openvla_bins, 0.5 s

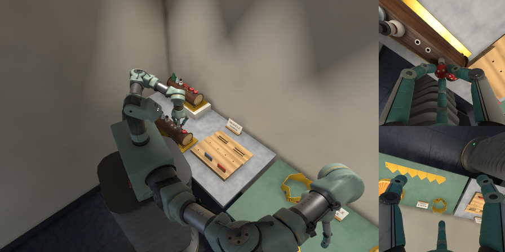R 364 298 709, 1 68 73, -45 -65 61, 142, tips 0 -82 147, 71 41 147, -71 41 147. L -62 -8 1431, 1 68 73, 91 -31 28, 26, tips 0 20 147, 18 -11 147, -19 -11 147. Base. Camera 1193, -1 -68 -73

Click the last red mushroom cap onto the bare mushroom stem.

128 128 128 128 128 128 255 128 128 128 128 128 128 128 128 128 128 128 129 128 128 128 21 128 128 128 128 128 128 128 128 128 128 128 128
